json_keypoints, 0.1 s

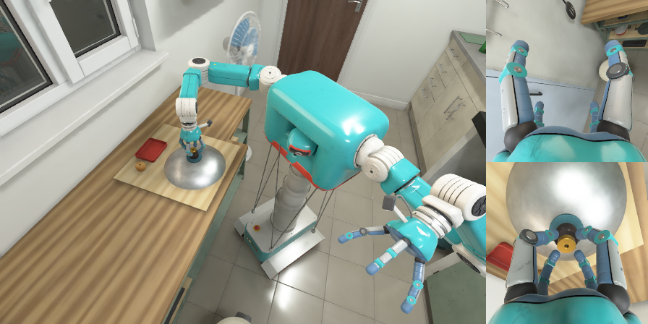R 446 -259 117, 0 0 -100, 70 71 0, 39, tips 0 -26 123, 26 0 123, 0 26 123, -26 0 123. L 383 460 381, 84 -1 -54, -4 -100 -5, 126, tips 0 73 123, 73 0 123, 0 -73 123, -73 0 123. Base. Camera 695 430 847, -40 -53 -75, -83 55 6
{"right": {"points": [445.9, -259.6, 237.0, 425.1, -280.0, 116.9, 466.1, -238.2, 117.0], "thumb": [0.0, -25.8, 123.0], "index": [26.0, 0.0, 123.3], "middle": [0.0, 26.2, 123.2], "ring": [-25.9, 0.0, 123.1]}, "left": {"points": [282.5, 461.4, 445.9, 380.2, 387.3, 377.4, 386.6, 533.0, 384.4], "thumb": [0.0, 72.7, 123.1], "index": [72.8, 0.0, 123.1], "middle": [0.0, -72.8, 123.1], "ring": [-72.8, 0.0, 123.1]}, "base": [0.0, 0.0, 0.000]}

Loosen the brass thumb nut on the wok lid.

{"right": {"points": [445.5, -260.2, 236.7, 417.0, -267.6, 116.7, 473.8, -251.8, 116.7], "thumb": [0.0, -26.0, 123.0], "index": [25.3, 0.0, 123.4], "middle": [0.0, 25.6, 123.5], "ring": [-26.2, 0.0, 123.2]}, "left": {"points": [282.5, 461.3, 445.3, 380.2, 387.1, 376.9, 386.6, 532.9, 383.9]}}
